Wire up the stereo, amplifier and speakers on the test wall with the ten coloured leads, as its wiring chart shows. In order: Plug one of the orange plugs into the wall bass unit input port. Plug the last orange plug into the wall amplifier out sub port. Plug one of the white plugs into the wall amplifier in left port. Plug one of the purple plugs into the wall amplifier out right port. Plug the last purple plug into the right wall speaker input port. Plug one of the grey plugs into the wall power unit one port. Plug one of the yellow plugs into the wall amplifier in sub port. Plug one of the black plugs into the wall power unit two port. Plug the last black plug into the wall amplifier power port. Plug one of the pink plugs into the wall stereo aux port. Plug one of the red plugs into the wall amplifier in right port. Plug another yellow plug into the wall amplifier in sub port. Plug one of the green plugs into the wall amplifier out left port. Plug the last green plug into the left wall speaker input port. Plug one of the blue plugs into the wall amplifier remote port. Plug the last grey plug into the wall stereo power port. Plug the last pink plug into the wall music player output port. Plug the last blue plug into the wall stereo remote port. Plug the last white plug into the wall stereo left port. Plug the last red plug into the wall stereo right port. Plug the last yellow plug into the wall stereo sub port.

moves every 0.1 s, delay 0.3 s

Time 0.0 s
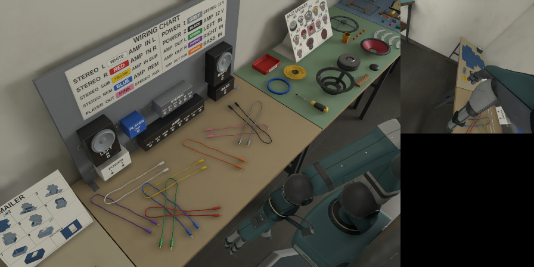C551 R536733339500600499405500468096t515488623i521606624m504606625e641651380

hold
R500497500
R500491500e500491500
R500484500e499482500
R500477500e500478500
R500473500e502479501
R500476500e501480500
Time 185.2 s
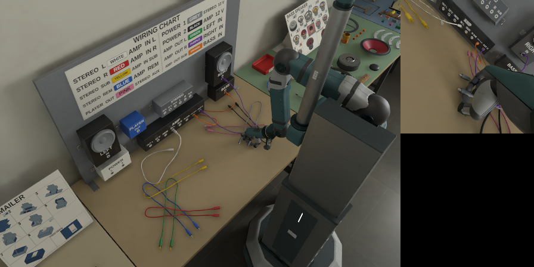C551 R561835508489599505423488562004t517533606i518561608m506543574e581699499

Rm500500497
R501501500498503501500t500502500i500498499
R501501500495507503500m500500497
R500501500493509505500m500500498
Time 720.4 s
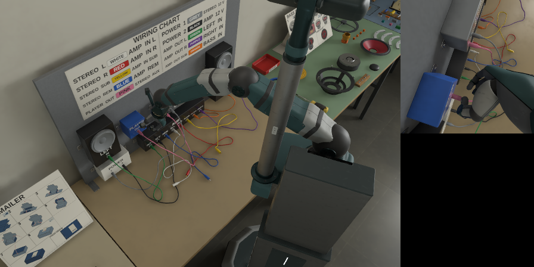C551 R441778483425565486556574538011t517528607i518566608m506543574e534677446

R515507497510477501500
R515508496511476501500
R516508495512475500500
R516508495512475499500
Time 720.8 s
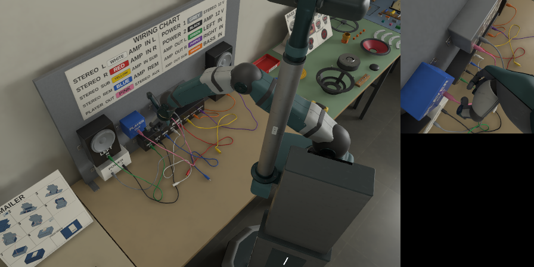C551 R446781481430566473543569558012t517528607i518566608m506543574e536674446

R515508495512475499500
R515507495513475499500
R515507495513475499500
R515508494513476499500
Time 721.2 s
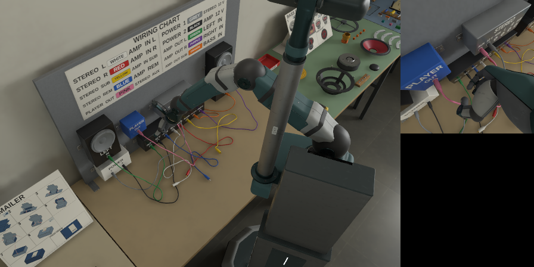C551 R453785479442572461516557581012t517528607i518566608m506543574e539670447

R515508493514476499500
R515507493514476498500
R515507493514476498500
R515508493515476498500
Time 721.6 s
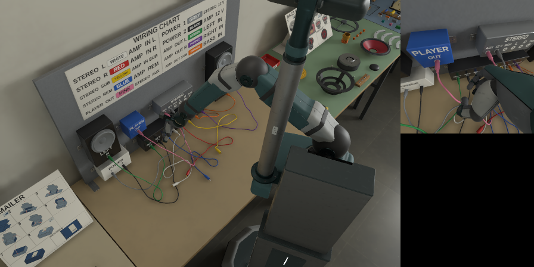C551 R461788476459581458484539591012t517528607i518566608m506543574e540668447

R514508493515476498500
R514508492515477497500
R515507492515477497500
R515507492516477498500
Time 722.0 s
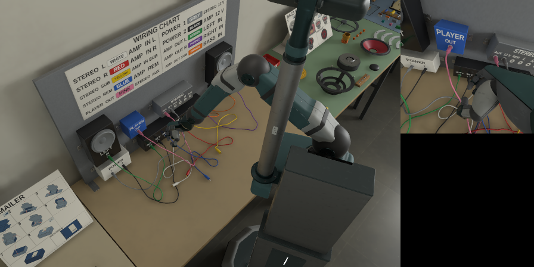C551 R468792474476591466452520585012t517528607i518566608m506543574e541667447

R514508491516477498500
R514508491516478497500
R515508492517478497500
R516508492517478497500
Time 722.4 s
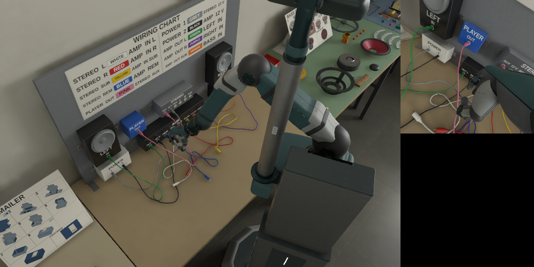C551 R475796471490598483425504566012t517528607i518566608m506543574e541666446

R516509491517479496500
R516509491518479497500
R516509491518479497500
R516509492518479496500
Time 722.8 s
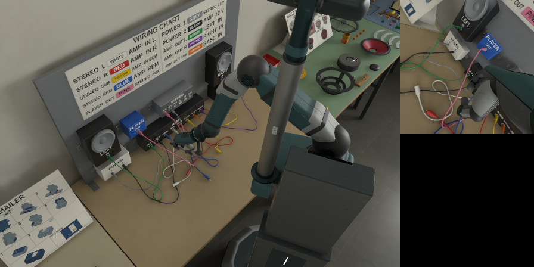C551 R482799469496600506407494537012t517528607i518566608m506543574e541666445

R516509492519480496500
R516510492519480497500
R516510492519481497500
R516509493518482497500
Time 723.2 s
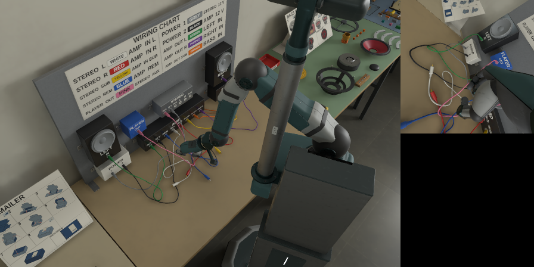C551 R489803466495595532400494504012t517528607i518566608m506543574e539668444

R515509493517483497500
R515512494516485497500
R515515494514488498500
R514520495509492499500
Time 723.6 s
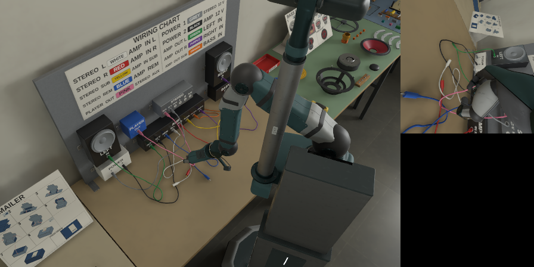C551 R495807464486582555404502474012t517528607i518566608m506543574e536673443

R514525495504497499500
R512524496
R509519497500500500500
R506513498
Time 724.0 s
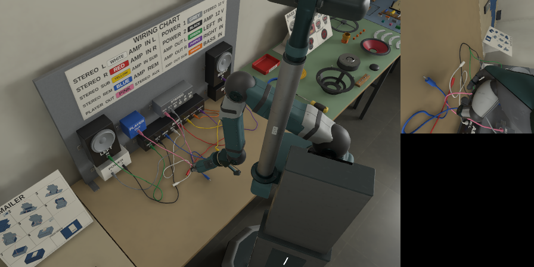C551 R501813462477571567410512458012t517528607i518566608m506543574e531682443

R504509499
R502505499
R501502499
hold
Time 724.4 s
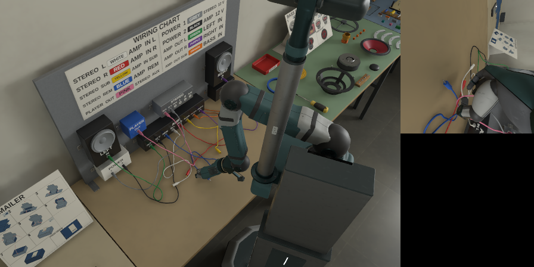C551 R505822460477570567411512457012t517528607i518566608m506543574e529691445

R500500500
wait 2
R500509500
R500518500
R501520500
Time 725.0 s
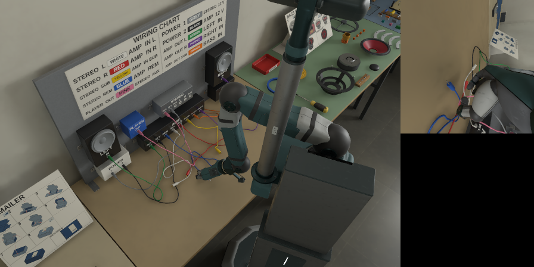C551 R506823460477570567411512457012t517528607i518566608m506543574e528693445

R501517500
R500513499
R500510499
hold
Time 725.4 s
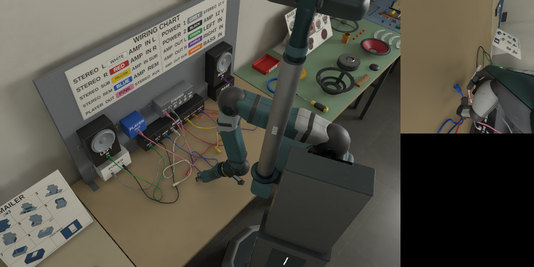C551 R506829460477570567411512457012t517528607i518566608m506543574e527699445

R501502500
Rt500505500i500496501
hold
Ri501495501
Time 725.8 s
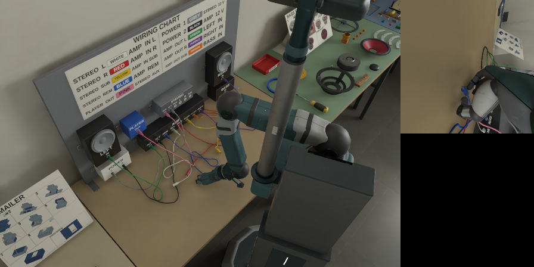C551 R506833460477570567410512457012t517528607i517566607m506543574e526703445

Ri501495500
Ri501495500
Rt501498500i501495500
Rt500496500i500495500
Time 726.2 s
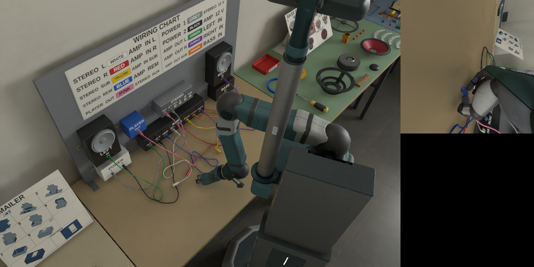C551 R505833460477570567410512457006t517532607i518563608m506543574e526703445

Ri500495500
Rt500498500i501495500
Ri501495500
Ri500495500
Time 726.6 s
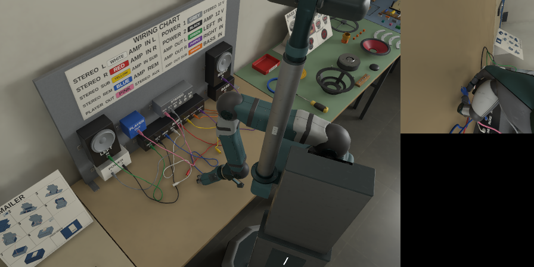C551 R505833460477570567410512457005t517530607i518558608m506543574e526703445

Rt500501500i500499500
Rt500502499i500499499m500500499
Rm500500497
R501501500498501499500t500502499
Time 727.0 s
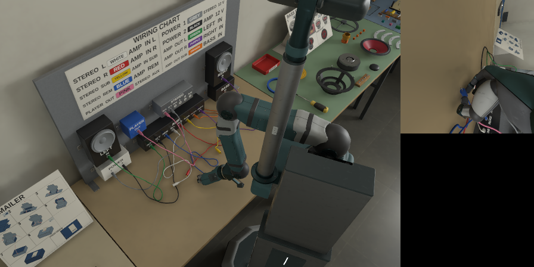C551 R505833460477570567410512457005t517529607i519554608m506543574e526703445

R501501500495504498500m500500497
R501501501492506497500
R501501501491507496500m500500498
R501501501491508497500
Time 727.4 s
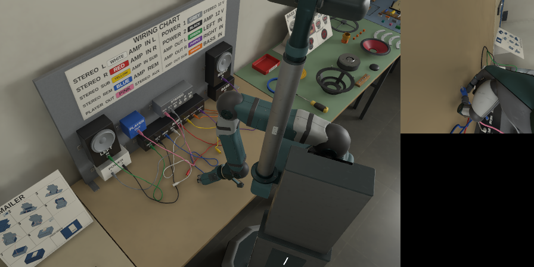C551 R506833460479572566410512458003t517531606i519554607m506543571e526703445

R501501501491508497500
R501501501491509497500
R501501501491510498500
R501501501491510499500
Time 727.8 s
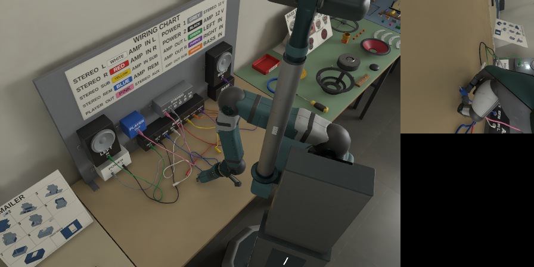C551 R506834460489581558406510467003t517531606i519555607m506543569e527699446

R501501501490511499500
R501501501490511499500
R501501501491512499500
R501501501491512499500
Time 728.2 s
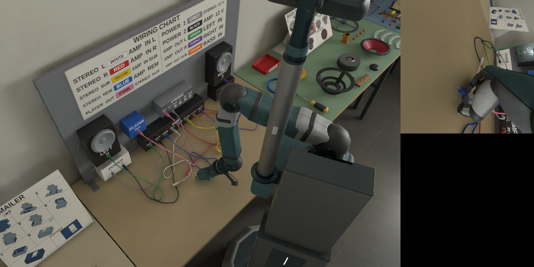C551 R506834460498588547403509479003t517531606i519555607m506543569e528695447

R501501501490513500500
R501501501490514501500
R501501501491514501500
R501501501491514501500
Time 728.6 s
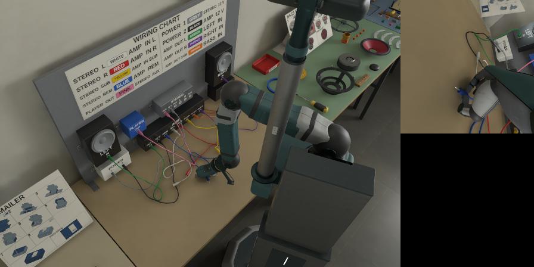C551 R507834459506594533400508496003t517531606i519554607m506543569e529693448

R501501501491514502500
R501501501491515503500
R501501501491515503500
R501501501491516503500
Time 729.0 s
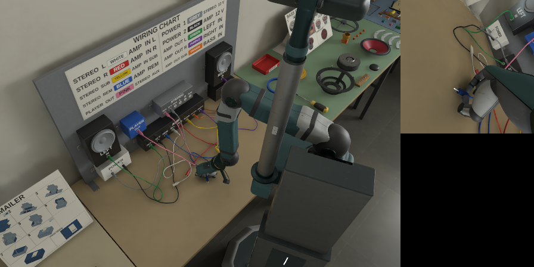C551 R507835459510598518401507516003t517531606i519554607m506543569e530692449

R501501501491516504500
R501501501492515505500
R501500501492515505500
R501500501492515505500
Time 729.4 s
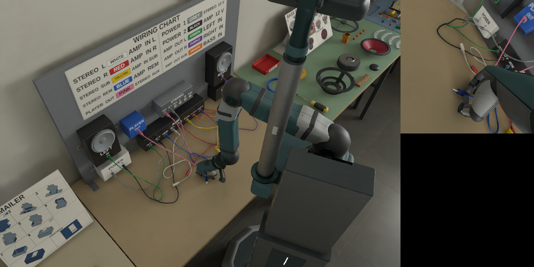C551 R507835458507600502407506537003t517531606i519555607m506543569e531692450

R501501501493514506500
R501501500493513506500
R502501500493513507500
R502501500494513507500
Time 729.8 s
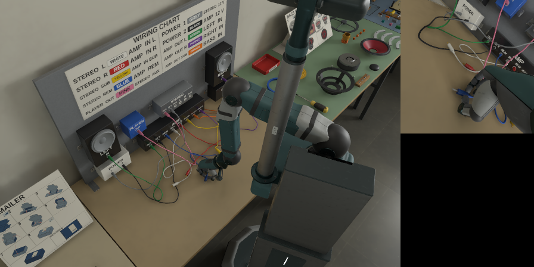C551 R507835458498599489417504556003t517531606i519555607m506543569e531693452

R501500500494512507500
R500500500494511507500
R501501500495511508500
R501501500495510508500
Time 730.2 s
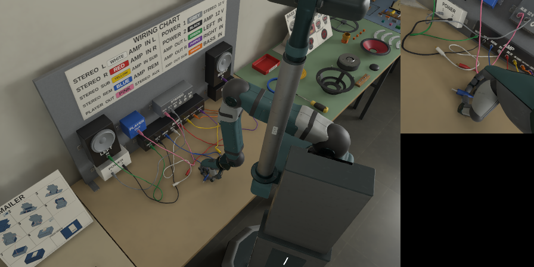C551 R507835458485597481430503571003t517531606i519555607m506543569e531696453

R501501500495510508500
R501501500495509508500
R501500500496508509500
R500500500496508509500
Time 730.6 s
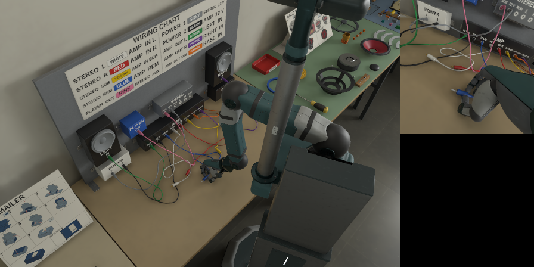C551 R506835457471593477442502581003t517531606i519555608m506543569e531699453

R500501500496507509500
R500501500497505507500
hold
hold
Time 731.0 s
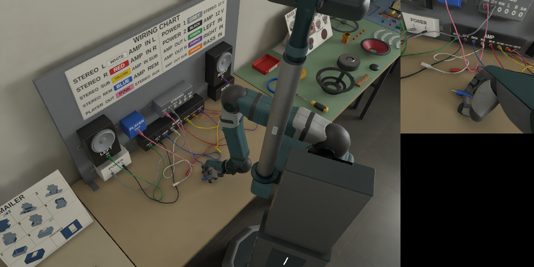C551 R506835457456586476452500588003t517531606i519555608m506543569e530704454

R500500501500500500500
Rt501502500i501497499
Rt501504499i501495498m500500498
R501499500m500500497
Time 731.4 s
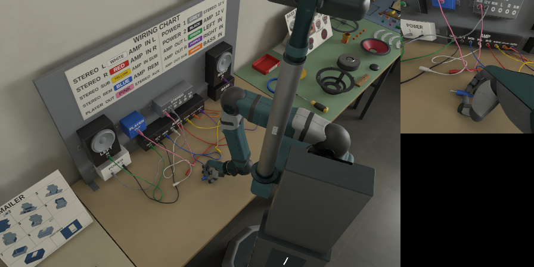C551 R506835457451584476455500589003t517531606i519555608m506543569e530706454

R500497500t500504498i501494497m500500497
R500494500m500500497
R500492500m500500497
R501490500
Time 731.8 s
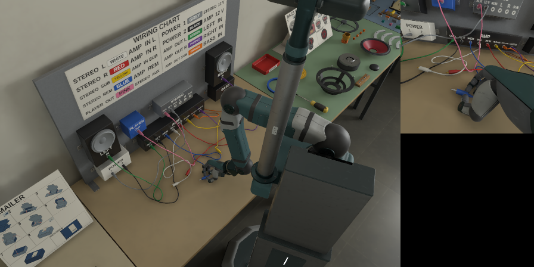C551 R506834457451584476455500589001t518533607i519554608m506544567e530706454

R500486500
R500483500m500501499
R500484499
R500486499
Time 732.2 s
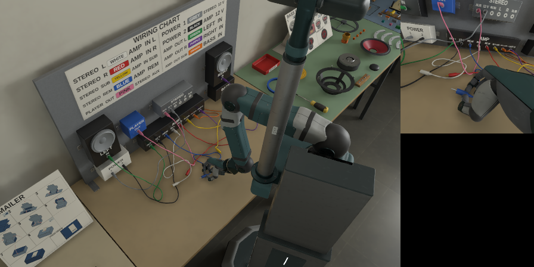C551 R506830457451584476455500590001t518533607i519554608m506544564e531703454

R500488500
R501492500
hold
hold
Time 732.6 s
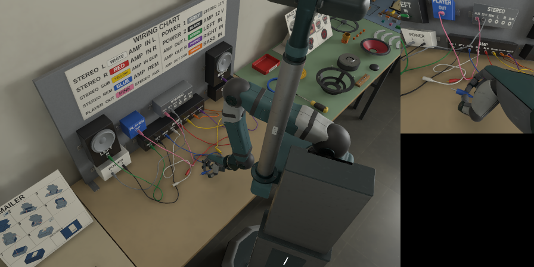C551 R506824457451584476455500589001t518533607i519554608m506544563e532695454

hold
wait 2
R499494505496504500500
R497487511493508499500
R497482515490511499500
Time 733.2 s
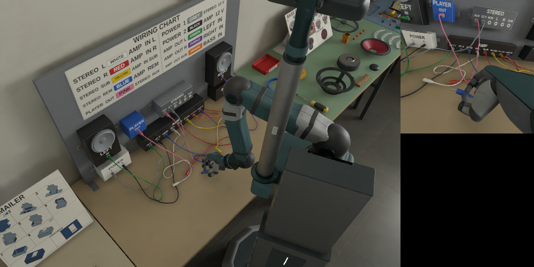C551 R506822457451584476455500589001t518534607i519554608m506544563e532693453

R496480518488514499500
R495476522485517498500
R495472524484519498500
R495470526484521498500t499504497i501493496
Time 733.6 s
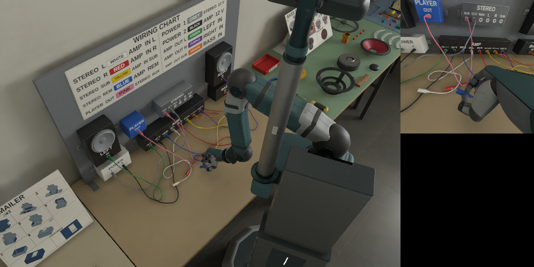C551 R505816462449581472468511594001t518533607i519554608m506544563e535686455

R495469527483522497500t499505497i501492496
R495468528484522497500t499506496i501491495
R495468528484522497500t500507496i502490494
R494469528485523496500t500508495i502489493
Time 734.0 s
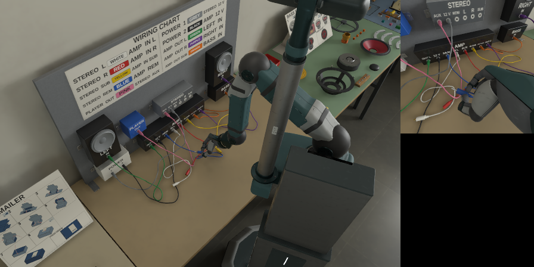C551 R502804472442575470497535593001t518534607i519554608m506544563e543671455

R494468528485523496500t500509494i503488492
R494467527486524496500m500501500
R494469527487523496500
R490475529488522495500t500509495i502488493
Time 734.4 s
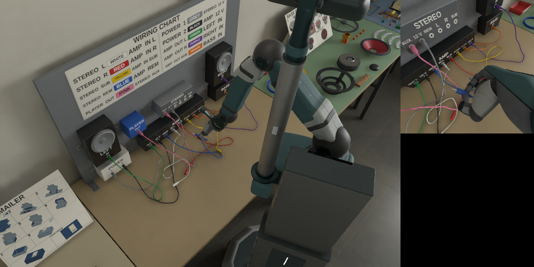C551 R498790484435571474529556578001t518534607i520554608m506544563e553658454

R486483531490519496500
R480500529494511497500
R477514527498504499500
R477517524500501500500
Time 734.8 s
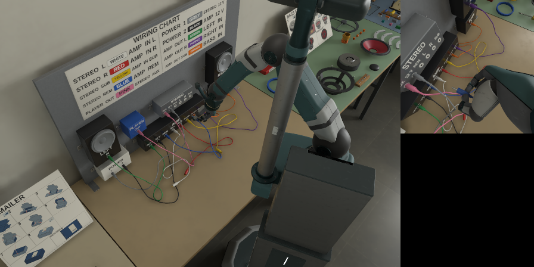C551 R494778497431571483556566551001t518534607i520554608m506545563e558653453

R480514521
R484510517
R487506514
R490503510
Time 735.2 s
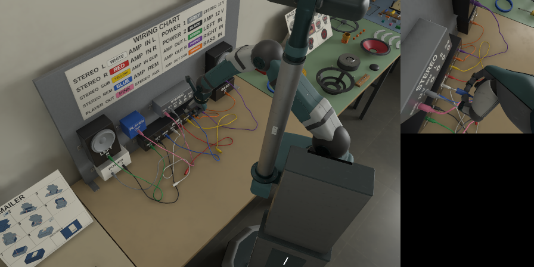C551 R484782508432572486560566544001t518534607i521554608m506545563e553662459

R494502507500501500500t500507495i500490493
R497501504t500506496i500491494
R499500502t500503498i500494496m500500499
R500500500501500501500
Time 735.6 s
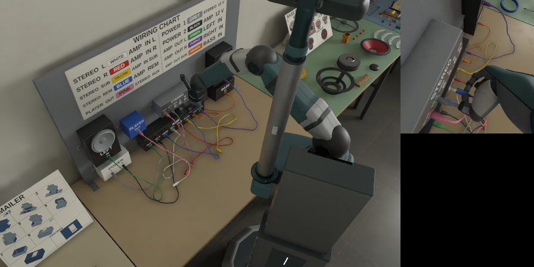C551 R479785514432572486561566544001t518534607i521554608m506545563e549670462

R500500500
hold
hold
hold
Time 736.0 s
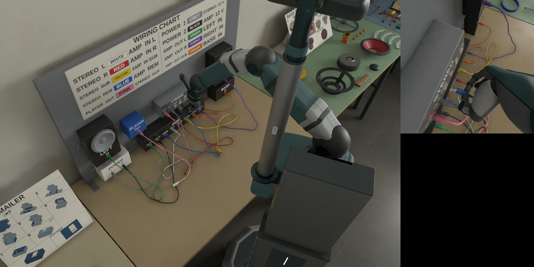C551 R479785514431571486560566544001t518534607i520554608m506545562e549671463

R498501500500501501500
R496502501501502502500
R496501503
R497501503
R497500503
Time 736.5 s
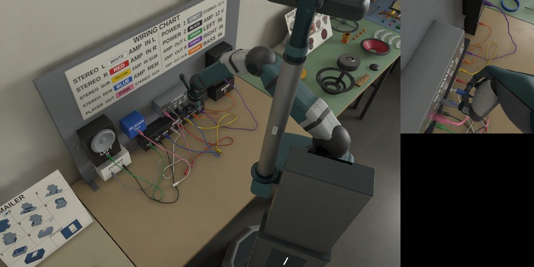C551 R478786515431571487560567544001t518534607i520554608m506545562e549671463

R497500503
R497498505
R498497505
R499498504
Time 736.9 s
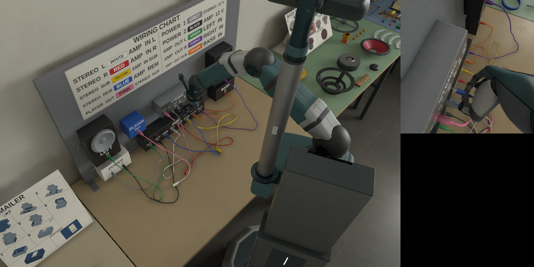C551 R476786516430570488560567544001t518534607i520554608m506545562e548672463

Rt500504497i500492496m500500501
Rt501505496i501491495
Rt502507496i502490494
Rt501508495i502489493
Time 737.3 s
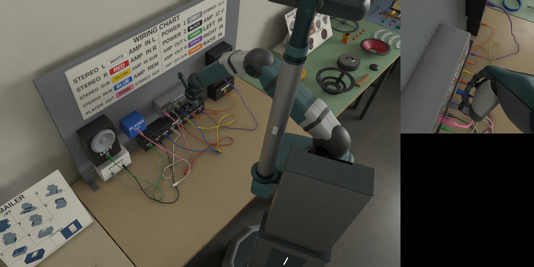C551 R476785518430570488560567544001t518534607i520555608m506545562e548673464

Ri501488492
Rt501512493i500485490
R498498500t503518489i502480485
R498498501t504518488
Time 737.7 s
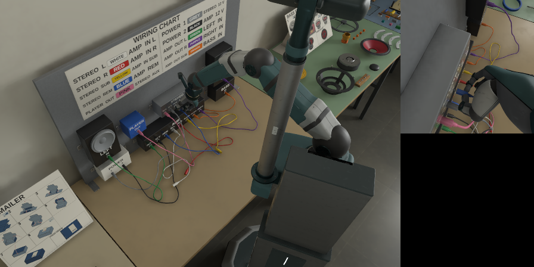C551 R476786518430570488560567544001t518534607i522555609m506545563e548673464

R497498503t504520487i505478483
R495498505
R494498506
R495499507
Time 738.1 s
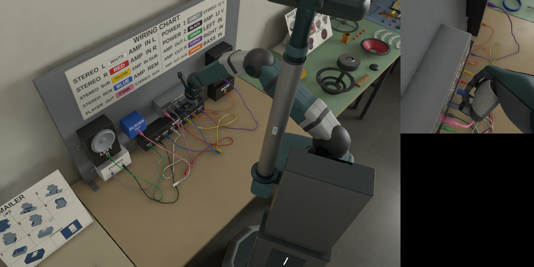C551 R475785518430570488560567544001t517534607i519554609m506545563e548673464

R494499507
R493500507
R492500507
R491499506
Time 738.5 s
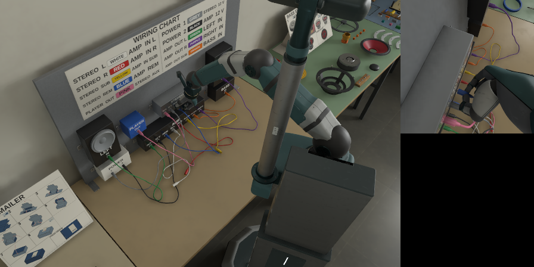C551 R474785519430571488560567544000t516535606i519554609m506545563e547674464

R492498505t505520487i505478483
R493497505
R494498505
hold
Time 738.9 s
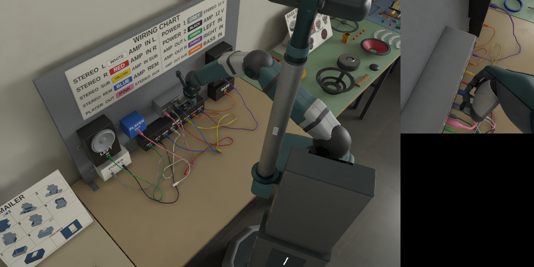C551 R473785520430570488560567544000t516535606i519555609m506545563e547676465

hold
R497499502t505517489i505480485
R500499500t504515491i504482487
R501499499t504514491i504483488
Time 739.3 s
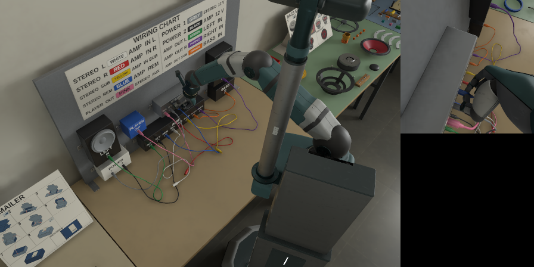C551 R473785520430571488560567543000t515535606i519555609m506545563e547676465

R501499499t504513492i504484489
Rt503513493
R500499500t502510495i503488493
Rt501503498i501496498
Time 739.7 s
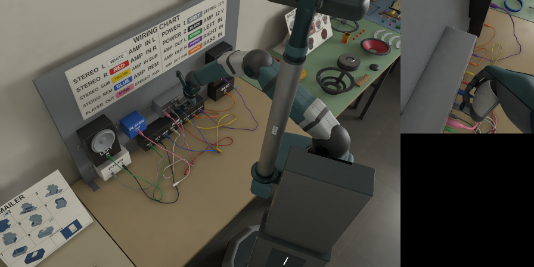C551 R473785520430570488560567544000t516535606i519555609m506545563e547675465

R499499500t500499500i500501500
Rt500497500i500503500
Rt500494501i500504500
Rt500491500i499511498m500499505
Rt501497500i499511498m500498507
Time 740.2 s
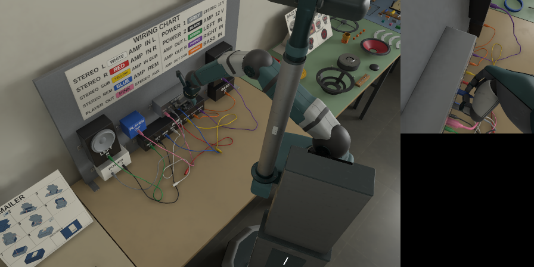C551 R473785520430570488560567544001t516534606i518556610m506545563e547675465

Ri499506498m500498507
R502499500i500500499m500500506
R504496501m500500504
R508492501500501500500i500498500m500500503
